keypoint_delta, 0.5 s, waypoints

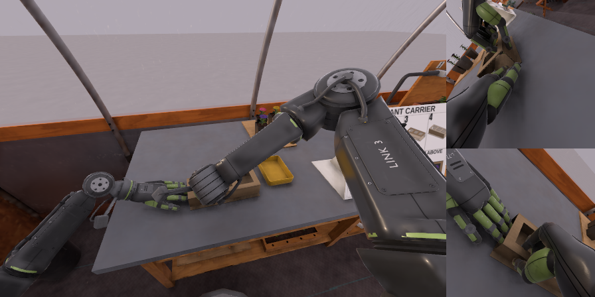R -65 450 288, 1 100 -2, -24 3 97, 0, tips 16 41 121, 17 52 122, 7 45 63, -10 43 56, -22 42 51. L -201 517 293, 18 98 9, -95 19 -23, 30, tips 55 -104 74, 26 -143 97, 4 -154 101, -18 -144 97, -40 -121 87. Base. Camera 1285, 0 64 77, 100 0 0

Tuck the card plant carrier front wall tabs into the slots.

R498502507501500500501500500t506532482i505476486m500500501r500499500l500500500 L506514501494497494466509487t500500500i501505505m503529522r500500500l500498497 B500500500
